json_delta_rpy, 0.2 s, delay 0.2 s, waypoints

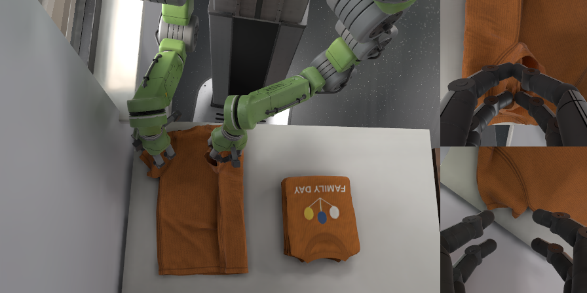R 338 -218 150, 11 -8 -99, 61 79 1, 40, tips 19 -28 147, 18 28 146, -18 28 147, -18 -28 147. L 301 -37 87, 19 -14 -97, 28 -94 19, 0, tips 18 4 147, 18 -6 148, -18 -8 148, -18 9 148. Base. Camera 562 1 1203, -24 -4 -97, -17 99 0

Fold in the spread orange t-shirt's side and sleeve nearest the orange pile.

{"right": {"position": {"x": -0.5, "y": 0.0, "z": 0.4}, "grip": 0.32, "thumb": {"thumb_x": 0.0, "thumb_y": 0.3, "thumb_z": -0.8}, "index": {"index_x": 0.0, "index_y": 0.4, "index_z": 0.1}, "middle": {"middle_x": 0.0, "middle_y": 0.7, "middle_z": -0.1}, "ring": {"ring_x": 0.0, "ring_y": 0.6, "ring_z": -0.6}}, "left": {"position": {"x": 1.7, "y": -9.9, "z": -22.0}, "rotation": {"roll": 0.1, "pitch": 0.0, "yaw": 0.0}, "thumb": {"thumb_x": 0.1, "thumb_y": -24.3, "thumb_z": -15.1}, "index": {"index_x": 0.0, "index_y": 35.9, "index_z": -24.4}, "middle": {"middle_x": 0.0, "middle_y": 38.7, "middle_z": -25.9}, "ring": {"ring_x": 0.0, "ring_y": -38.7, "ring_z": -25.5}}, "base": {"forward": -0.4, "left": -0.1, "turn_left": 0.1}}
